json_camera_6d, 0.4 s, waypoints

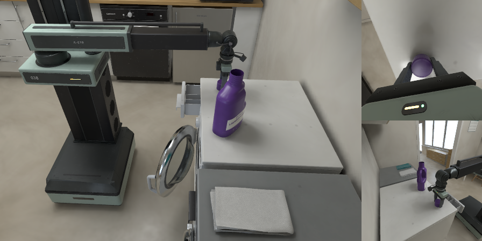R 219 -184 1353, -1 74 68, -1 68 -74, 56. Camera 1656, 1 -73 -68
{"arm": {"position": [0.219, -0.184, 1.353], "rotation": [1.000, 0.020, -0.001, -0.014, 0.677, -0.736], "gripper": 0.056}}

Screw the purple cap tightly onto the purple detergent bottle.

{"arm": {"position": [0.220, -0.257, 1.285], "rotation": [1.000, 0.020, 0.000, -0.014, 0.676, -0.737], "gripper": 0.046}}
